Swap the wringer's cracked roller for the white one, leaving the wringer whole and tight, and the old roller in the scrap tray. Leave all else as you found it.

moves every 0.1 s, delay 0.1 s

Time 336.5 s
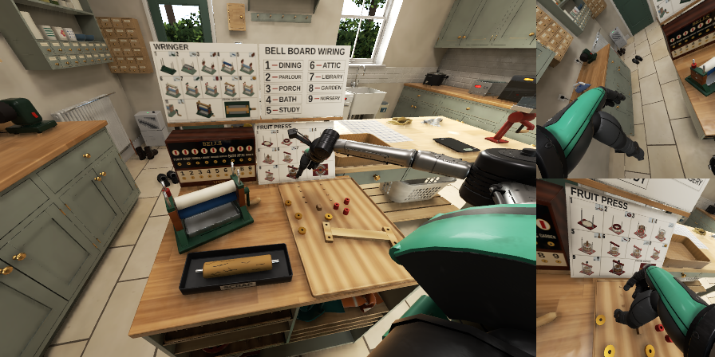C535 R539600399471595512537500593027t515518624i515575625m507544574r490541566l478539560e602541307 L377514277500600500549500413096t515512623i521394624m504394625r487393622l472396602e396496176 E471535

R551523499499513499500
R550522499499513499500
R550522500500513500500
R550522500500513500500
R550523499500513500500
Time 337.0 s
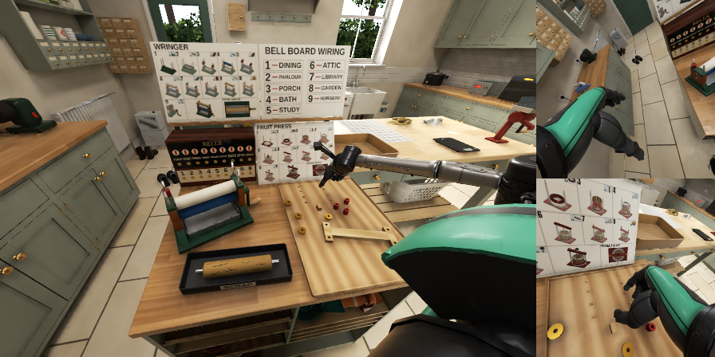C535 R563611399475595517556500583027t515518624i515575625m507544574r490541566l478539560e606539302 L377514277500600500549500413096t515512623i521394624m504394625r487393622l472396602e396496176 E471535

R549522499500514500500
R548521500500513500500
R541518500500511499500
R532514499500509499500
R517508500
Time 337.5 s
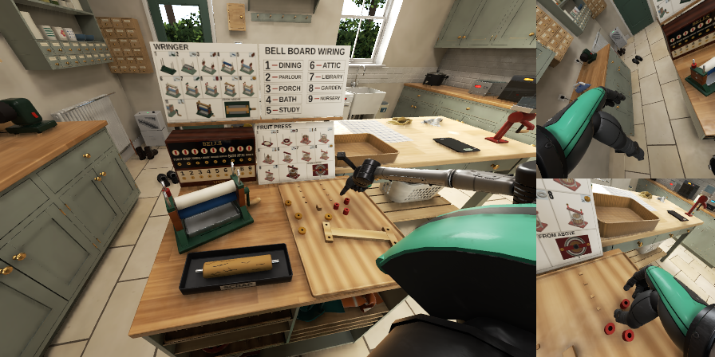C535 R590623399480595523575500566027t515518624i515575625m507544574r490541566l478539560e608539300 L377514277500600500549500413096t515512623i521394624m504394625r487393622l472396602e396496176 E471535

R506503500500502500500
hold
hold
hold
R499508499
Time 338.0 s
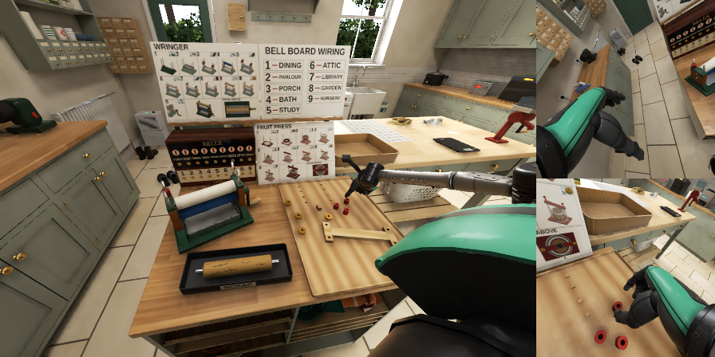C535 R593624399481595524577500564027t515518624i515575625m507544574r490541566l478539560e608539300 L377514277500600500549500413096t515512623i521394624m504394625r487393622l472396602e397496176 E471535

R498517497
R498522497
R499520499
R499517499
R500512500
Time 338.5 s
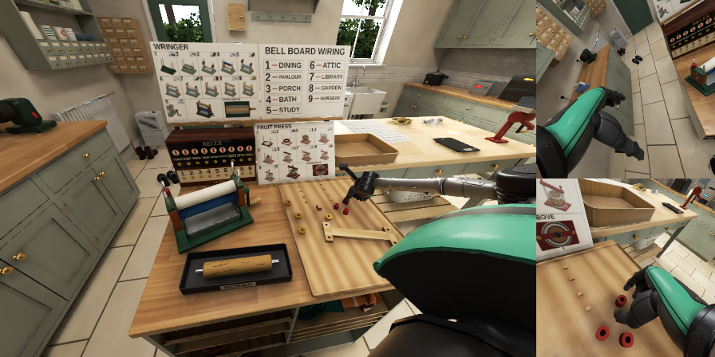C535 R592633398481595523577500564027t515518624i515575625m507544574r490541566l478539560e606542302 L377514277500600500549500413096t515512623i521394624m504394625r487393622l472396602e396496176 E471535

hold
hold
R500500499
hold
hold
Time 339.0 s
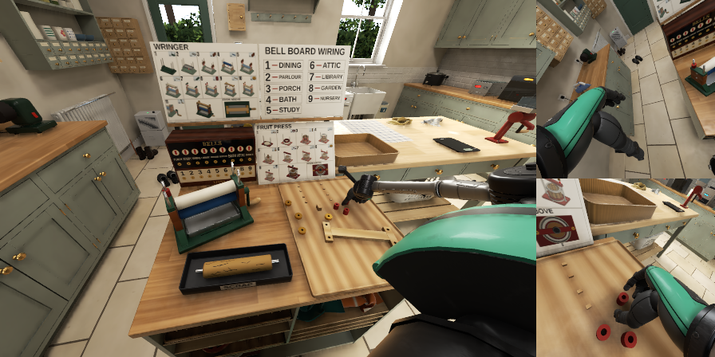C535 R592635398481595524577500564027t515518624i515575625m507544574r490541566l478539560e605543303 L377514277500600500549500413096t515512623i521394624m504394625r487393622l472396602e396496176 E471535

Rt500502500i500497500
Rt500504500i500495500
Rt500504500
Rt500504500i500495500
Rt500503500i500495500
Rt500503500i500495500
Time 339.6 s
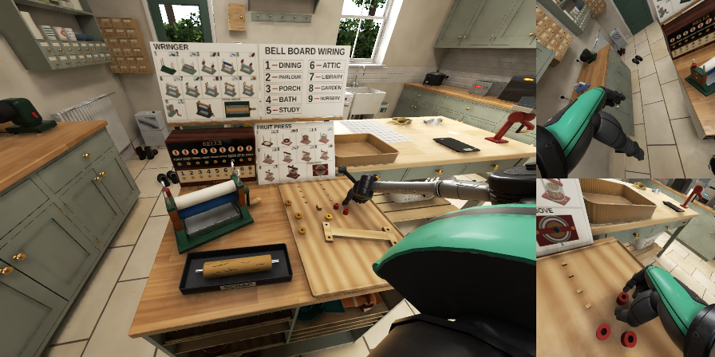C535 R592635398481595524577500564020t515522624i515570625m507544574r490541566l478539560e605543303 L377514277500600500549500413096t515512623i521394624m504394625r487393622l472396602e396496176 E471535

Rt500503500i500495500
Rt500504500i500495500
Rt500504500i500495500
Rt500504500i500494500
Rt500504500i501494500
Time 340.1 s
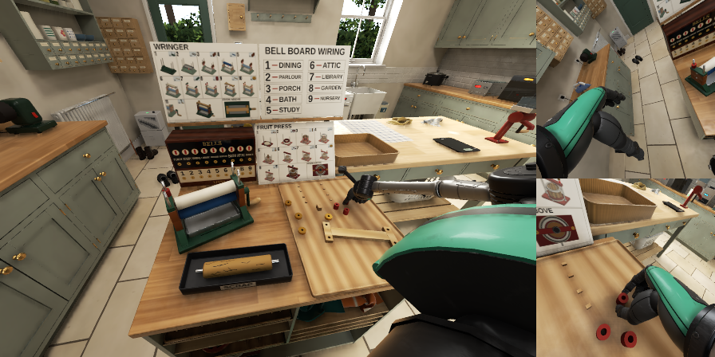C535 R592635398481595524577500564011t515527624i515562626m507544574r490541566l478539560e605543303 L377514277500600500549500413096t515512623i521394624m504394625r487393622l472396602e396496176 E471535

Rt500504500i501494500
Rt500502500i501496499
Rt500508498i501491497m500500498r500500498l501500498
R500500500t501513496i502487495m500500497r500500497
Rt501515496i502486495l501500497
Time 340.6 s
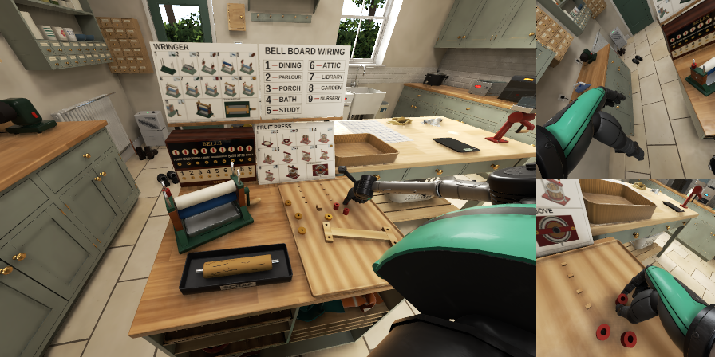C535 R592635398481595524577500564008t515529624i516559626m507544572r490541564l479539558e605543303 L377514277500600500549500413096t515512623i521394624m504394625r487393622l472396602e396496176 E471535

Rt501516496i502485495m500500497r500500497
Rm500500497r500500497l500500497
Rm500500497
Rm500500497r500500497l500500498
Rm500500497l500501498
R500497500t502515495m500500497r499500497l500501498
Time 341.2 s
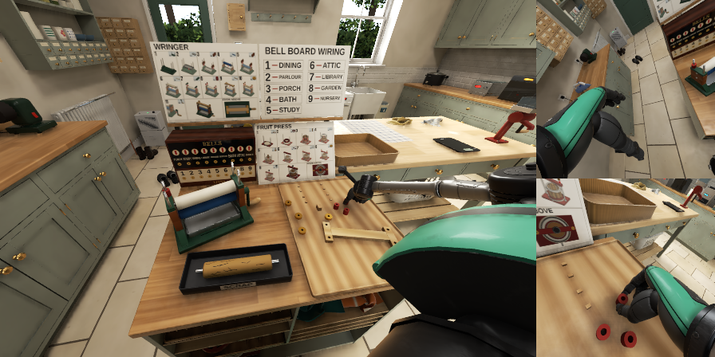C535 R592635398481595524577500564007t515530625i516559626m507544568r491540560l479539554e605543303 L377514277500600500549500413096t515512623i521394624m504394625r487393622l472396602e397496176 E471535

R499485500
R497472500m500500497r500501498l500501498
R488468498500498500500
R478471497500496500500
R466474495500494500500i503484494m500501499r500501499l500501499
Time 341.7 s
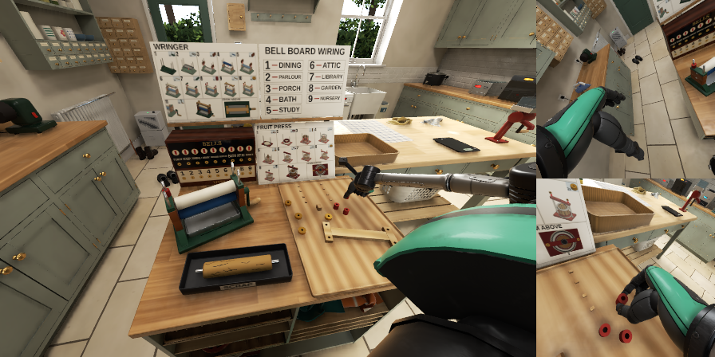C535 R587623397480595523575500566007t515530624i516559626m507544563r490541557l478541551e608539300 L377514277500600500549500413096t515512623i521394624m504394625r487393622l472396602e396496176 E471535

R458476495500493500500
R453476494500492500500
R452476494500491500500r499501499
R451474493500491501500
R450474493500492501500
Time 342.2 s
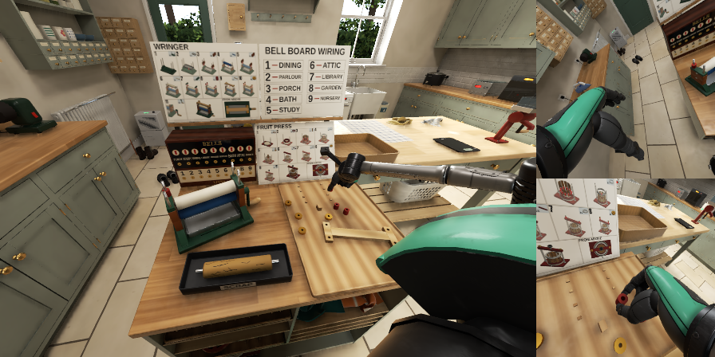C535 R563610394477595521565499576007t515530624i516558626m507545563r490542556l478542551e608538301 L377514277500600500549500413096t515512623i521394624m504394625r487393622l472396602e397496176 E471535

R451475493500492500500
R451475494500492500500
R451475494500492500500e488501516
R451475494499492500500
R451473494500491500500
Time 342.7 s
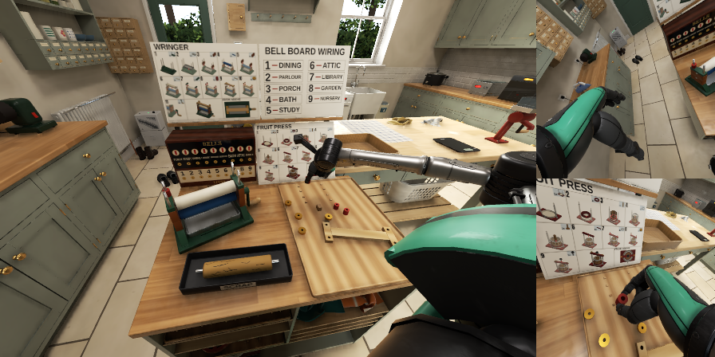C535 R537597391474595517553499585007t515530624i516558626m507545563r490543556l478542551e602540308 L377515277500600500549500413096t515512623i521394624m504394625r487393622l472396602e396496176 E471535

R451476493500491500500
R450475493500492500500
R450475493500492500500
R451474493500491500500
R451475493500491501500
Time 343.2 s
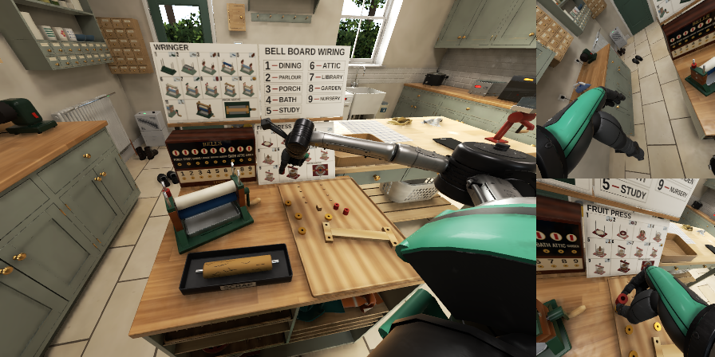C535 R511584387472595513539499592007t515530624i516558626m507545563r490543556l478542551e590541318 L377515277500600500549500413096t515512623i521394624m504394625r487393622l472396602e396496176 E471535

R451478490500491501500
R450481487500491500500
R449484484500492500500e466497517
R449489480500492500500e466496515
R451494476500492500500
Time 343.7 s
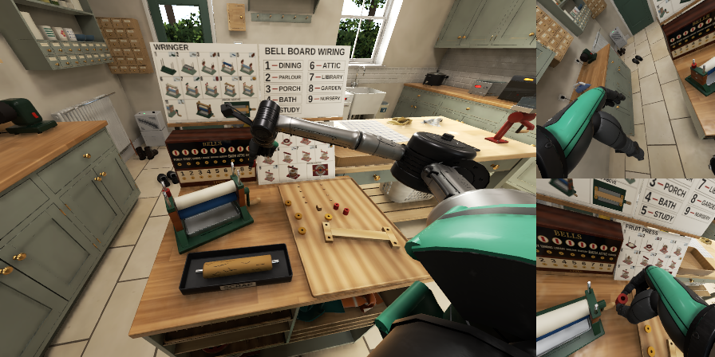C535 R486575381470595508526500596007t515530624i516558626m507545563r490543556l478542551e577541325 L377515277500600500549500413096t515512623i521394624m504394625r487393622l472396602e396496176 E471535

R452497474500492500500t503515496
R452499473500492501500
R452499472500492501500
R452500472500492500500
R452500472500492500500
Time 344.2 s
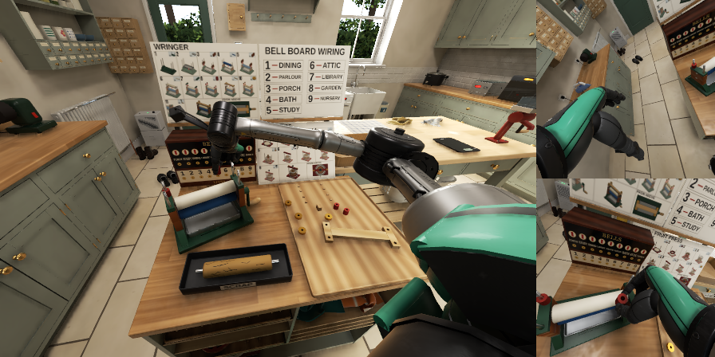C535 R461574366469595504512500599008t517529624i516558626m507545563r490543556l478542551e559541330 L377514277500600500549500413096t515512623i521394624m504394625r487393622l472396602e396496176 E471535

R453500472500492500500
R455500473500492501500
R461499477500493501500
R469499482500494500500
R479501487500496500500
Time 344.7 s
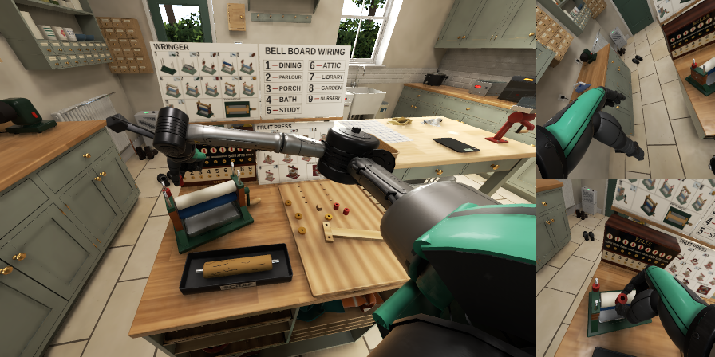C535 R438574353469595500498500600008t517529624i516558626m507545563r490543556l478542551e540541331 L377515277500600500549500413096t515512623i521394624m504394625r487393622l472396602e397496176 E471535

R487504492
R494504496500499501500
hold
hold
hold
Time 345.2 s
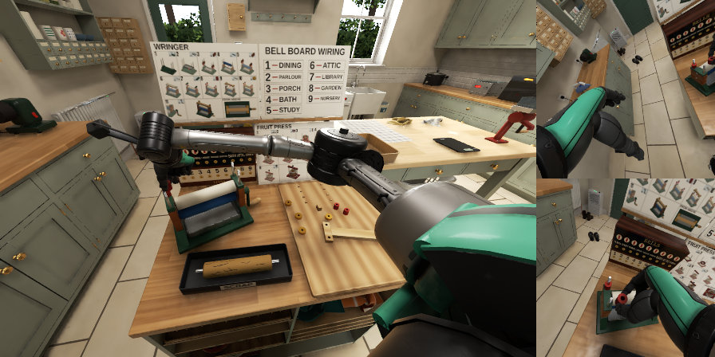C535 R433575350469595499495500600008t517529624i516558626m507545563r490543556l478542551e534541330 L377515277500600500549500413096t515512623i521394624m504394625r487393622l472396602e397496176 E471535

hold
R493499502498500500500
R487500504496500499500
R487501503496500499500
R492503502497500500500
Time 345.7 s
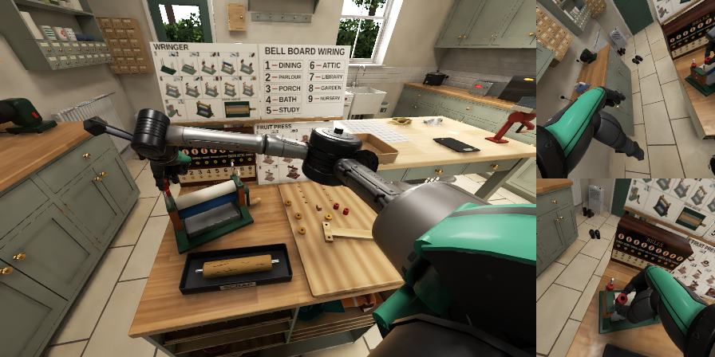C535 R429576351470595495495504600008t517529624i516558626m507545563r490543556l478542551e530541329 L377515277500600500549500413096t515512623i521394624m504394625r487393622l472396602e397496176 E471535

R496505501
R499505501
R501503500
hold
R500500500
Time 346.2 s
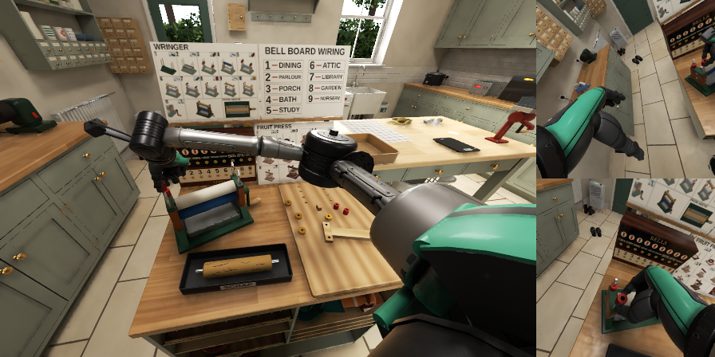C535 R428578351469595493495505600008t517529624i516558626m507545563r490543556l478542551e529542329 L377514277500600500549500413096t515512623i521394624m504394625r487393622l472396602e396496176 E471535

hold
R500500500
R500501500
hold
R500503500
R500505499
R500506500
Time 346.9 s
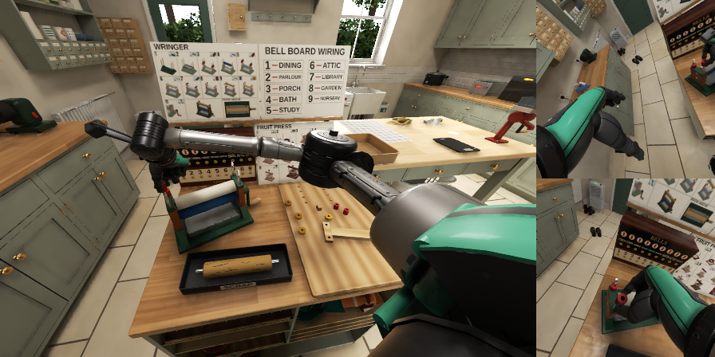C535 R428578351469595493495505600008t517529624i516558626m507545563r490543556l478542551e529542329 L377514277500600500549500413096t515512623i521394624m504394625r487393622l472396602e397496176 E471535

R500506500
R501506501t500515496i502485495
R501505501
R500505501
R500506501
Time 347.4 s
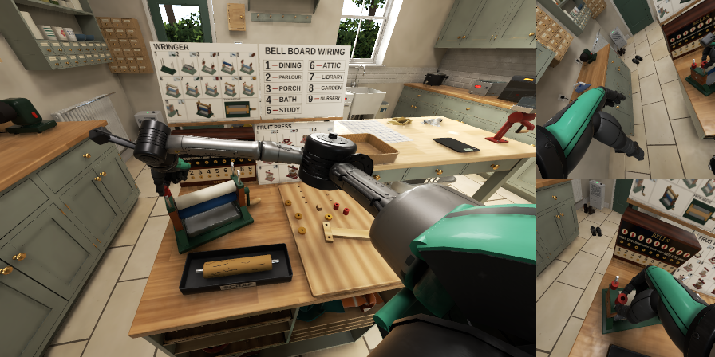C535 R428582351469595493495506600008t516529624i516558626m507545563r490543556l478542551e529544329 L377515277500600500549500413096t515512623i521394624m504394625r487393622l472396602e397496176 E471535

R500506501
R501506501
R501505501
R500504501
hold
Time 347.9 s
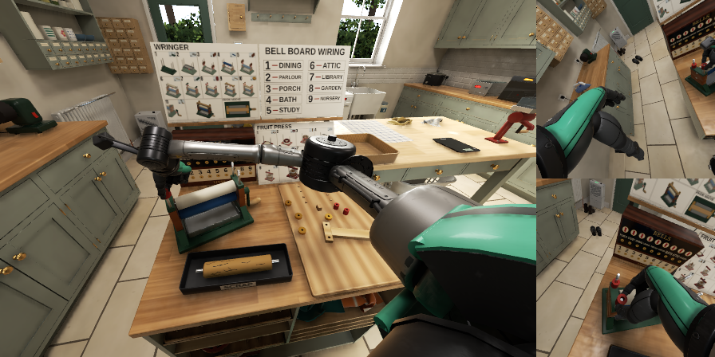C535 R428584352469595493495505600008t516528625i516557626m507545563r490543556l478542551e530545329 L377515277500600500549500413096t515512623i521394624m504394625r487393622l472396602e397496176 E471535

hold
R501502500
R501512499503500500500
R500522497505500500500
R500522497504500500500
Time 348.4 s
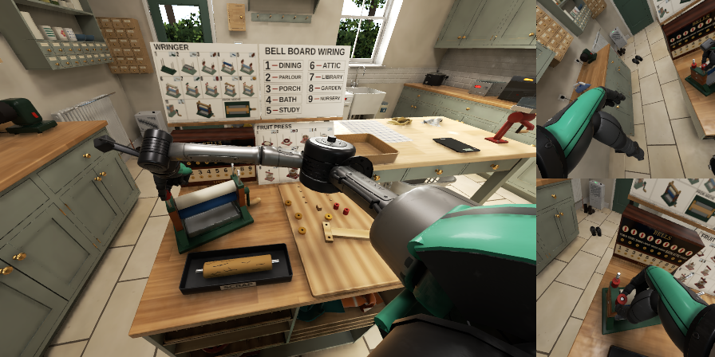C535 R428588351470595496495503600008t516528625i516557626m507545563r490543556l478542551e530547328 L377515277500600500549500413096t515512623i521394624m504394625r487393622l472396602e397496176 E471535

R500515498
R500507499
Rt501517495
hold
hold
Rt501508498i501493498
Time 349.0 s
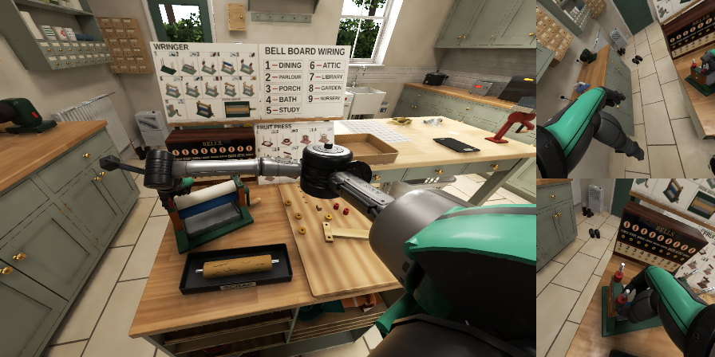C535 R428594351469595498495500600008t516529624i516558626m507545563r490543556l478542551e530548328 L377515277500600500549500413096t515512623i521394624m504394625r487393622l472396602e397496176 E471535

Rt500499500i500499500
Ri500501500
Rt500498500i500501500
Rt500498500i500502499
Rt500497500i500502499
Rt500493500i499512499m500498503r500500503l500499503
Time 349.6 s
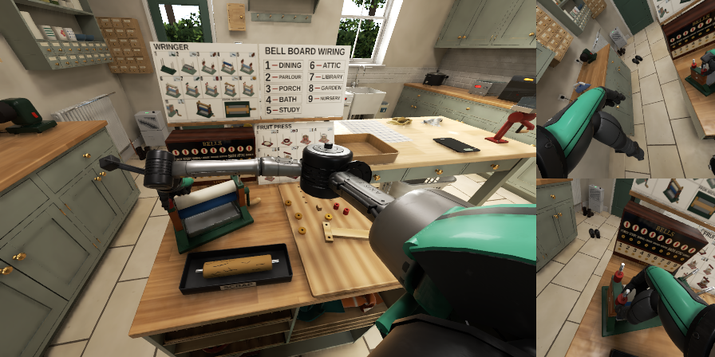C535 R428594351470595498495500600012t516526625i516561626m507545563r490543556l478542551e530548328 L377515277500600500549500413096t515512623i521394624m504394625r487393622l472396602e397496176 E471535

Rt499488500i499515500m500499503r500499503
Rt499491500m499499507r500498507l501498506
Rt500497500m499500506r500499504l501499503
Ri500501500m499500506
Rt500502500m500500505r500500502l500500502
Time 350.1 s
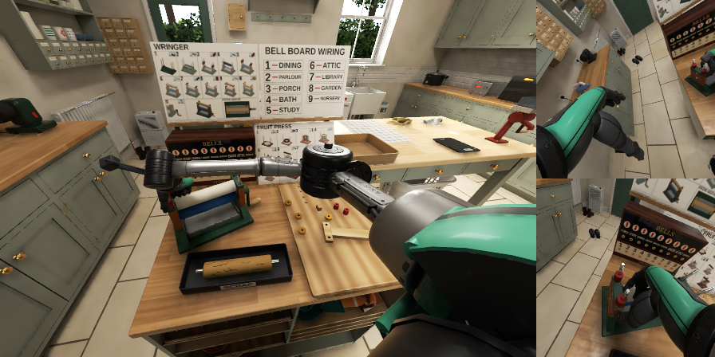C535 R428594351469595498495500600028t515517625i515576626m506544571r490541562l478540556e530548328 L377515277500600500549500413096t515512623i521394624m504394625r487393622l472396602e397496176 E471535

Rm500500502
Rm500500502r500500502
R500492500r500500502l500500501
R500478500l500500501
R500466500
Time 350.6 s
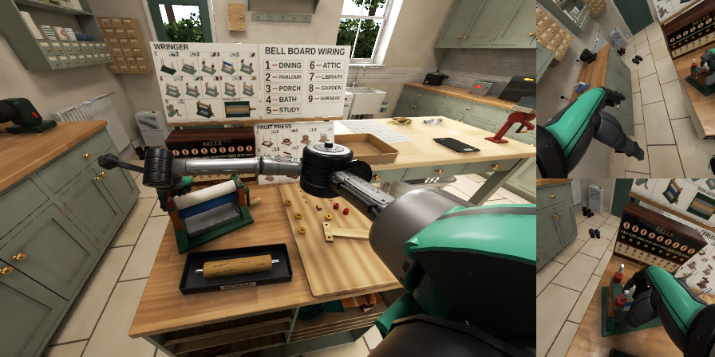C535 R428590351469595498495500600027t515518625i515576626m506543574r490541565l478540558e530546328 L377515277500600500549500413096t515512623i521394624m504394625r487393622l472396602e397496176 E471535

R501462500501500500500r500499501
R503467501l501499501
R506477503500501500500
R513488507500502500500
R522495512500503500500
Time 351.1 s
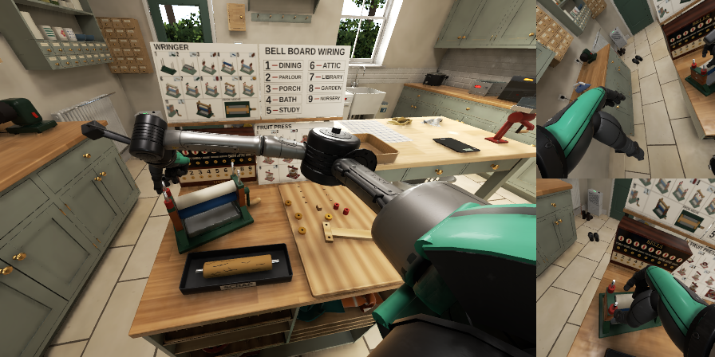C535 R431576352469595500497499600027t515518625i515576626m506544574r490540566l479539560e532540330 L377515277500600500549500413096t515512623i521394624m504394625r487393622l472396602e397496176 E471535

R531499518500504500500
R539500522499504500500
R545500525499505500500
R547500527500506500500
R547500527500506500500
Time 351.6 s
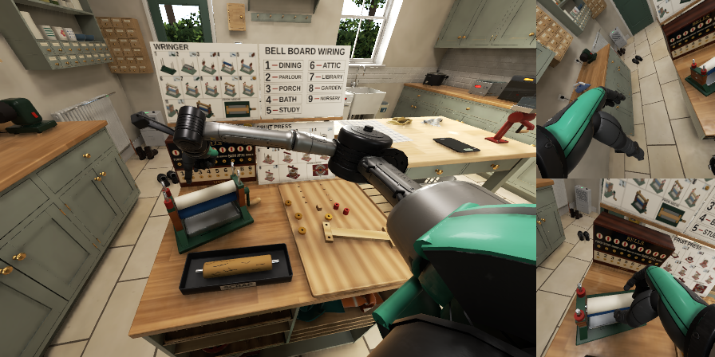C535 R451575364469595502505500600027t515518625i515576626m506544574r490540566l479539560e550540331 L377514277500600500549500413096t515512623i521394624m504394625r487393622l472396602e396496176 E471535

R547499527500506500500
R548499528500506499500
R548500527500506499500
R548501526500506500500
R548503524500505500500
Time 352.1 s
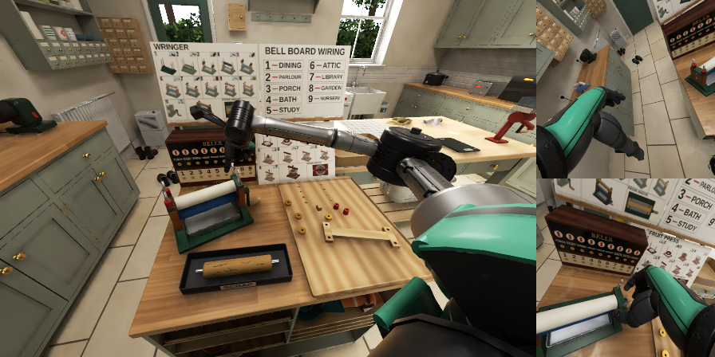C535 R474575377470595505515500599027t515518625i515576626m506544574r490540566l479539560e566540329 L377515277500600500549500413096t515512623i521394624m504394625r487393622l472396602e397496176 E471535

R550506521500506500500
R551510516500506500500
R551515510500506500500
R550520505500506500500
R549523501500506500500
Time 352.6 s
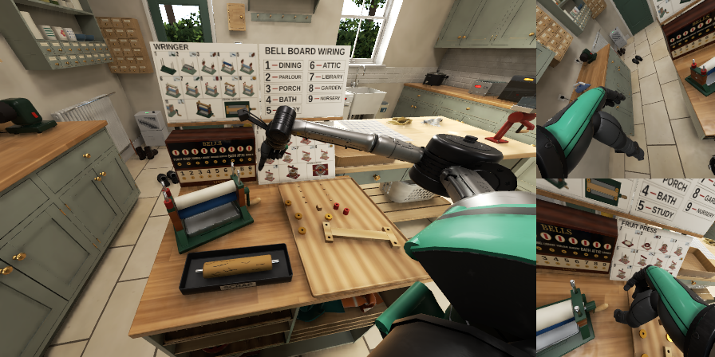C535 R500581386470595508525500597027t515518625i515576626m506544574r490540566l479539560e584541322 L377515277500600500549500413096t515512623i521394624m504394625r487393622l472396602e396496176 E471535

R549524499500506499500
R549525498500506499500
R548525497500506500500
R548525497500506500500
R548525498499506500500
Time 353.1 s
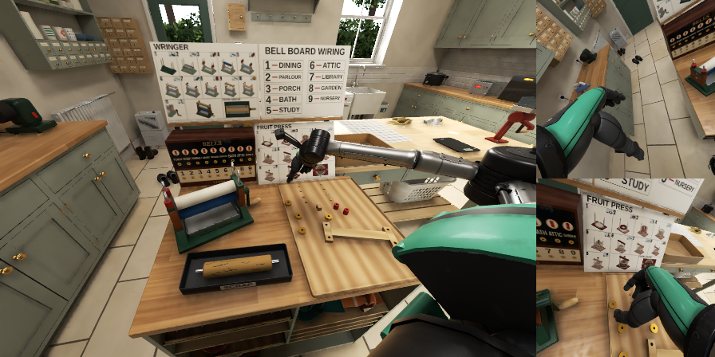C535 R526594385471595512536499593027t515518625i515576626m506544574r490540566l479539560e600540309 L377515277500600500549500413096t515512623i521394624m504394625r487393622l472396602e396496176 E471535

R548525498499506500500
R549525498500506500500
R549525498500506500500
R549525498500506500500
R548525497500506500500
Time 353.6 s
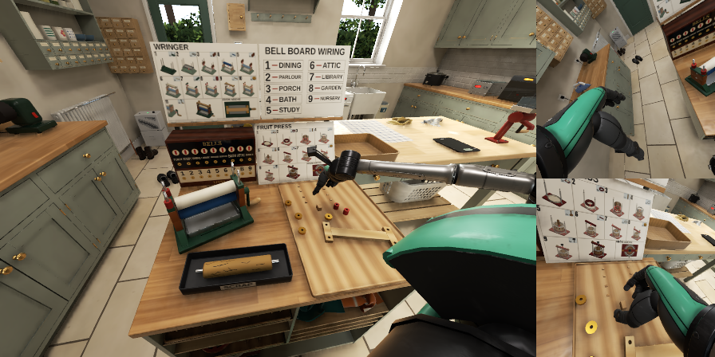C535 R554608384472595514547500588027t515518625i515576626m506544574r490540566l479539560e611535295 L377514277500600500549500413096t515512623i521394624m504394625r487393622l472396602e396496176 E471535

R548525497500506500500
R548524498500506500500
R548524498500506500500
R544523498500505500500
R538519498500505499500
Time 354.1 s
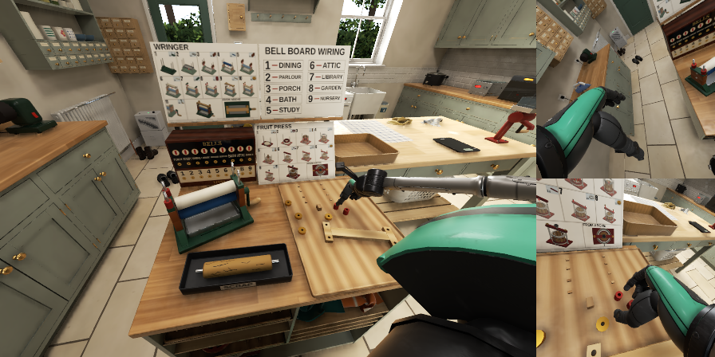C535 R577620383474595517555500584027t515518625i515576626m506544574r490540566l479539560e614533290 L377514277500600500549500413096t515512623i521394624m504394625r487393622l472396602e396496176 E471535

R526513499
R511506499
hold
hold
hold
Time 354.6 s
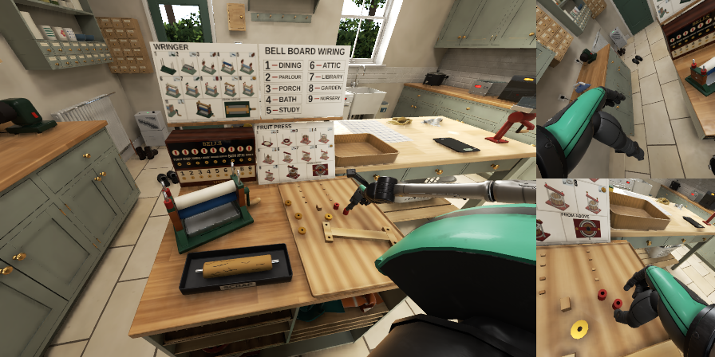C535 R586625382475595518558500582027t515518625i515576626m506544574r490540566l479539560e614532289 L377515277500600500549500413096t515512623i521394624m504394625r487393622l472396602e397496176 E471535

hold
R500500501
hold
R500507501
R500519501500501501500
R500526501
